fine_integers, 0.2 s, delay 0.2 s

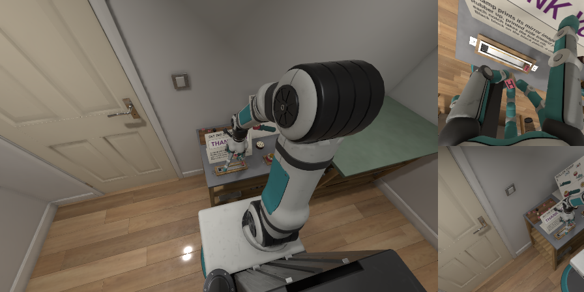R 425 -22 143, 0 0 -100, -48 -88 0, 21, tips 0 -19 146, 106 -34 136, 11 14 146, -11 15 147, -106 -35 135. Base. Camera 13 170 818, 59 -14 -80, -23 -97 0
42508,-2204,14339,-30430,7802,17,2093,0,-1904,14609,10550,-3414,13575,1118,1419,14628,-1077,1478,14663,-10633,-3463,13487,0,0,0

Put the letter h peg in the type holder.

43994,-3801,8629,-26398,17044,78,1771,0,-1726,14533,10856,-3516,13297,1076,1302,14554,-891,1313,14571,-10622,-3463,13495,2,0,0
